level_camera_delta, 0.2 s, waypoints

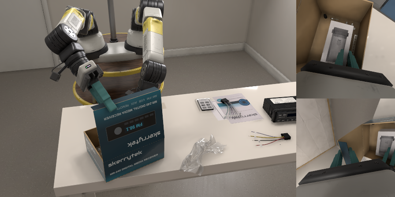R -125 517 747, 57 65 -51, -33 74 58, 25. L -87 742 896, -36 91 -21, -50 0 86, 16. Camera 781, -1 54 84, 100 2 0

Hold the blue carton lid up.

R500500500500500500499 L500501500500500500514
